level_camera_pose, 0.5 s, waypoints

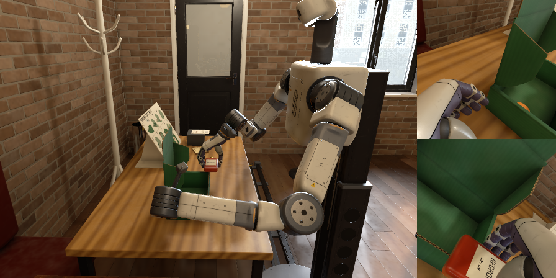R 11 494 1090, 1 100 0, -100 1 4, 53, tips 15 13 124, 21 81 125, 4 81 125, -12 82 122, -27 80 109. L -96 496 760, 45 69 57, 82 -7 -57, 81, tips 15 1 124, 21 -95 126, 4 -95 125, -13 -96 122, -27 -93 108. Base. Camera 1413, 0 33 95, 100 0 0
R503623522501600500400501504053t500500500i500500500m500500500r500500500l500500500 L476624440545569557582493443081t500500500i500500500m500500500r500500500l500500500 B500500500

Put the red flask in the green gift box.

R486627502500600500400500502038t499518497i500491499m500493499r500497500l500499500 L476624440545569557582494443082l499497499
